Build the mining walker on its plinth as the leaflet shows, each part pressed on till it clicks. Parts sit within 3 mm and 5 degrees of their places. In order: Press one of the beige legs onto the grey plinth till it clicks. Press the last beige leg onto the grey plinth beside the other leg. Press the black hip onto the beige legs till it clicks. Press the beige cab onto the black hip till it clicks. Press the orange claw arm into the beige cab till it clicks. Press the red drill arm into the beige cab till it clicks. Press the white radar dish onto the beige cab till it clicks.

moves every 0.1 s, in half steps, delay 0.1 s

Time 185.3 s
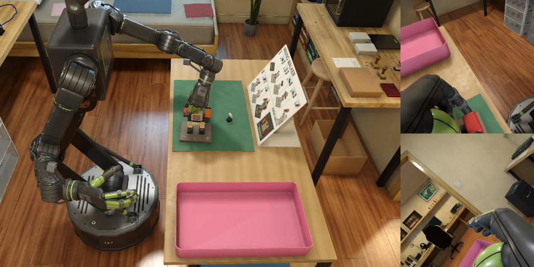C546 R450718408585496552551491415096t515488623i521606624m504606625r487607622l472604602e364753467 L495754529460591511506490599016t517476624i515435625m506455563r490457556l478458551e471720604

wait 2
L498494500
L498496500
L498500502
L498502502t502476493i504523492
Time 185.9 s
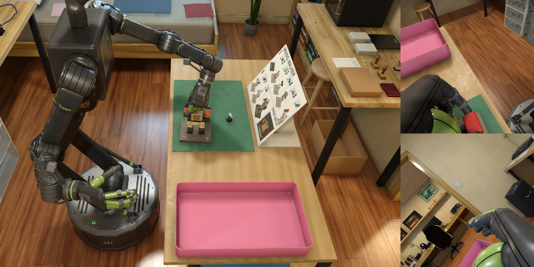C546 R450718408585496552551491415096t515488623i521606624m504606625r487607622l472604602e364753467 L495754529460591511506490599016t517476624i516435625m506455562r490457556l478458550e471720604

Lt499500500i500501500
L500500502t499502500i499498500
Lt499503500i499496500
Lt499509499i500490500m500501503r500501502l500501501
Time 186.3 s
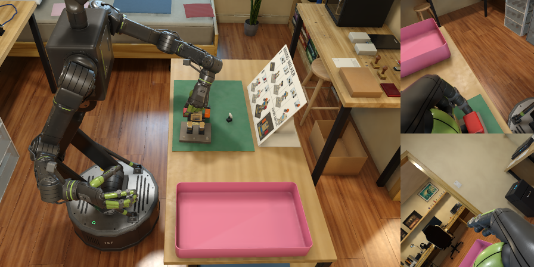C546 R450718408585496552551491415096t515488623i521606624m504606625r487607622l472604602e364753467 L495754529460591511506490599020t518478624i516433625m506455562r490457556l478458551e471720604

Lt498508500i500489500m500502507r500503503l501502505
Lt497505500i499494500m500502507r500502506l500501504
Lt498499500m500501507r500501504l501502504
Lm500500505l501501504
